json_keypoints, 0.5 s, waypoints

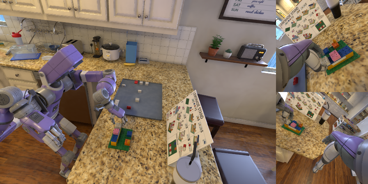R 382 -334 245, 0 0 -100, 100 0 0, 96, tips 15 -12 123, 21 106 124, 4 106 125, -13 107 122. L 571 -41 83, 1 1 -100, -99 -11 -1, 37, tips 15 -20 124, 24 -73 125, 6 -72 125, -10 -42 57. Base. Camera 811 -610 782, -18 79 -58, 96 27 8
{"right": {"points": [381.9, -334.3, 365.4, 324.0, -334.3, 245.3, 440.0, -334.4, 245.4], "thumb": [14.9, -12.1, 123.1], "index": [21.1, 105.7, 124.2], "middle": [4.0, 106.3, 125.3], "ring": [-12.5, 106.7, 121.6]}, "left": {"points": [569.6, -41.5, 203.3, 542.5, -43.8, 83.0, 599.3, -37.4, 83.6], "thumb": [15.2, -20.3, 124.2], "index": [23.8, -73.0, 125.1], "middle": [6.4, -72.1, 125.3], "ring": [-9.9, -42.1, 57.3]}, "base": [0.0, 0.0, 0.000]}

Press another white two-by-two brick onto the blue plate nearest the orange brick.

{"right": {"points": [381.9, -334.6, 365.3, 324.0, -334.6, 245.3, 440.0, -334.6, 245.3]}, "left": {"points": [571.5, 15.7, 232.6, 543.2, 13.0, 112.2, 602.6, 20.3, 113.0], "thumb": [15.2, -19.1, 124.2], "index": [23.7, -74.4, 125.0], "middle": [6.4, -74.7, 125.3], "ring": [-9.9, -40.8, 64.7]}, "base": [0.1, -0.1, 0.000]}
